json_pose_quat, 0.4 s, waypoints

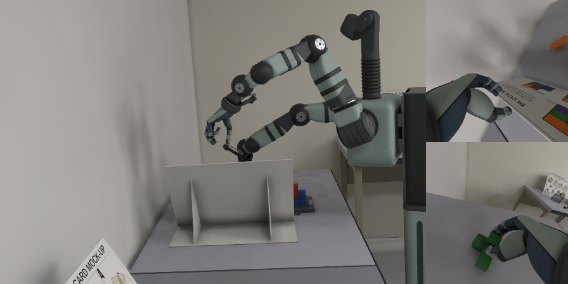R 674 -194 62, 49 -7 -87, -12 -99 1, 21, tips 13 23 104, 20 56 105, 6 56 105, -8 34 49. L 468 403 335, -1 -1 -100, -100 -1 1, 35, tips 13 -16 104, 20 -63 105, 5 -63 105, -8 -34 55. Base. Camera -262 1930 655, 44 -88 -19, -90 -43 -8
{"right": {"position": [0.674, -0.194, 0.062], "rotation": [0.020, 0.965, -0.057, 0.257], "gripper": 0.021, "thumb": [0.013, 0.023, 0.104], "index": [0.020, 0.056, 0.105], "middle": [0.006, 0.056, 0.105], "ring": [-0.008, 0.034, 0.049]}, "left": {"position": [0.468, 0.403, 0.335], "rotation": [0.004, 0.709, -0.705, 0.000], "gripper": 0.035, "thumb": [0.013, -0.016, 0.104], "index": [0.020, -0.063, 0.105], "middle": [0.005, -0.063, 0.105], "ring": [-0.008, -0.034, 0.055]}, "base": [0.000, 0.000, 0.000]}

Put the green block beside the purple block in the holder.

{"right": {"position": [0.626, -0.161, 0.092], "rotation": [-0.024, 0.962, 0.104, 0.251], "gripper": 0.006, "thumb": [0.014, 0.036, 0.101], "index": [0.019, 0.048, 0.103], "middle": [0.005, 0.050, 0.103], "ring": [-0.008, 0.035, 0.047]}, "left": {"position": [0.468, 0.402, 0.335], "thumb": [0.013, -0.015, 0.104]}}
